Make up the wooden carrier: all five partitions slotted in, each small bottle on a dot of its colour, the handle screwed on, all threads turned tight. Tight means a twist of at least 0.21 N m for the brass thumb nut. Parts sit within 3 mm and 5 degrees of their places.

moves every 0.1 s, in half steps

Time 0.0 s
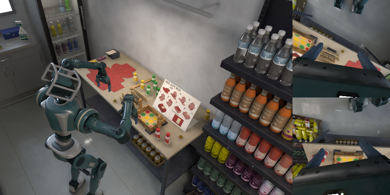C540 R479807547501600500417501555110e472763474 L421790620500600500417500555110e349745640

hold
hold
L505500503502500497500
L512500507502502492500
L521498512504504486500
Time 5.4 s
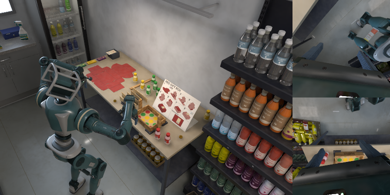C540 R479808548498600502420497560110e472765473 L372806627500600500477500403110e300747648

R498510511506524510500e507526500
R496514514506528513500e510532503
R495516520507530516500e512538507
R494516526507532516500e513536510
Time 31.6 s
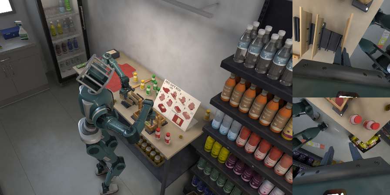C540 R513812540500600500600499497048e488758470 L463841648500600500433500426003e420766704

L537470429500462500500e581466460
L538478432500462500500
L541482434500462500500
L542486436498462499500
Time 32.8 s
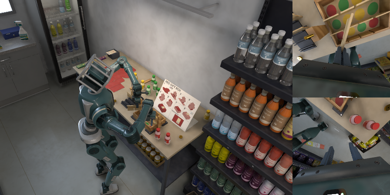C540 R513812540501600500600499498048e488758470 L491832610499600500510500400003e458757673

L565500464500462500500
L569502466499462497500
L573506466499464497500
L579508467501464498500
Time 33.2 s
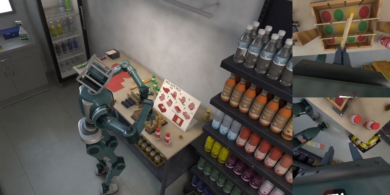C540 R513812540501600500600499498048e488758470 L507833601500600499539500408003e465759661

L584512470500464500500
L588516472500464500500
L573522478499472497500
L551522484499482497500
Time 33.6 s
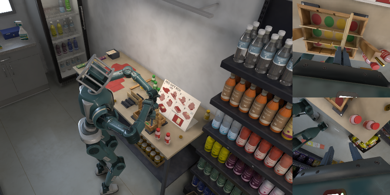C540 R513812540501600500600499497048e488758470 L522835596499600499559500419003e471766647

L525516494501490498500
hold
hold
L500498500
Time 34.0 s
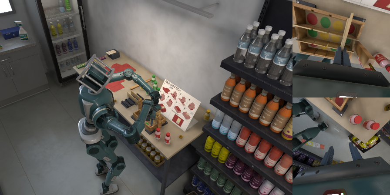C540 R513812540501600500600499498048e488758470 L527838594500600500564500423003e472768644

L500500500
L500512500
L499524502498502499500
L501528503
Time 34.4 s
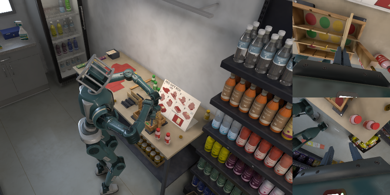C540 R513812540501600500600499497048e488758470 L527840594500600499564499423003e473769644

L502528501
L500542500
L500556500
L500562500
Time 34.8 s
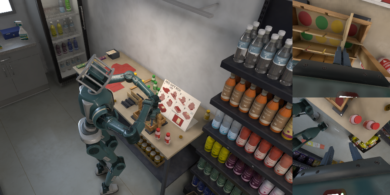C540 R513812540501600500600499497048e488758470 L527851594500600499564499423003e473774644

L500556500
L500534500
hold
hold
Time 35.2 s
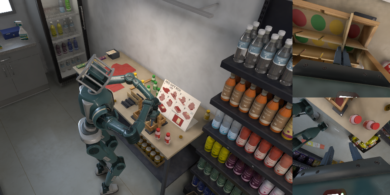C540 R513812540501600500600499497048e488758470 L527856594500600498564499423003e474778643

L500502500500500500517
hold
hold
hold
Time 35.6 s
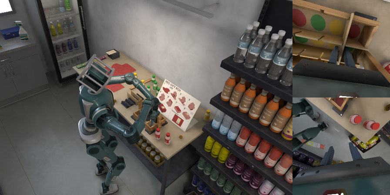C540 R513812540500600500600500498048e488758470 L527857594500600498564499423020e474779643

L500494500
L500470500
L500444504500502500506
L494424522500514500500
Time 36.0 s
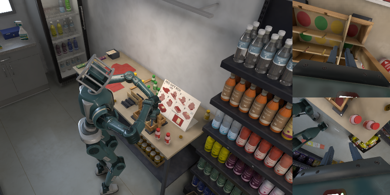C540 R513812540500600500600500497048e488758470 L527849595500600499562499422026e473775644

L491420543500526500500
L487434566500534500500
L485454577500536500500
L482472582502538501500
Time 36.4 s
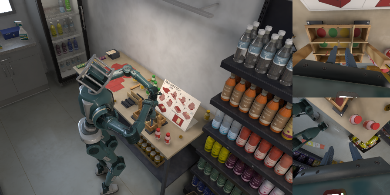C540 R513812540500600500600500498048e488758470 L524836609501600499542499409026e469767656

L481482579501538503500
L479488576499538502500
L477492572500538500500
L471494569500538500500
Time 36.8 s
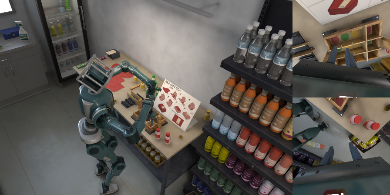C540 R513812540500600500600500497048e488758470 L520834625500600499515499401026e462765670

L469496565502538501500e463492552
L467498564500538500500e462492550
L464502562500538500500
L460502560500536500500
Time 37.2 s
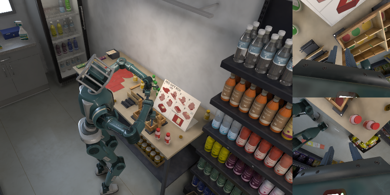C540 R513812540500600500600500497048e488758470 L512834638500600499487499401026e454764681

L460502557502536501500
L456504555500538500500
L452506555500538500500
L445508554500538500500
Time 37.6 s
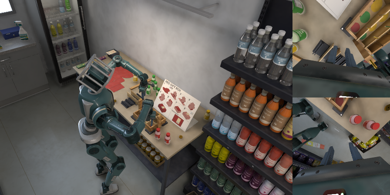C540 R513812540500600500600500497048e488758470 L503835650501600499460499408026e443765692

L443510550502538501500
L439512550502538501500
L433514551499538502500
L426518552499538502500
